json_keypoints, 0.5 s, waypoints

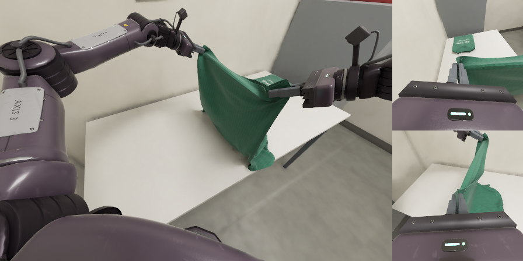R 517 -82 401, 32 81 -50, 93 -37 0, 4. L 791 216 399, 72 -56 -41, -68 -68 -28, 3. Base. Head 18 48. Camera 131 24 614, 63 21 -75, 31 -95 0
{"right": {"points": [478.8, -179.0, 460.9, 506.5, -77.9, 401.3, 528.3, -86.6, 401.3]}, "left": {"points": [704.8, 282.9, 448.2, 783.5, 207.8, 396.2, 799.4, 223.5, 402.7]}, "base": [0.0, 0.0, 0.000], "head": [0.315, 0.838]}

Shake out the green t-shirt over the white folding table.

{"right": {"points": [467.5, -166.9, 447.7, 493.2, -65.6, 387.4, 517.3, -75.0, 387.3]}, "left": {"points": [694.3, 294.7, 435.6, 771.0, 219.0, 381.3, 788.9, 236.0, 389.0]}, "base": [0.0, 0.1, 0.000]}
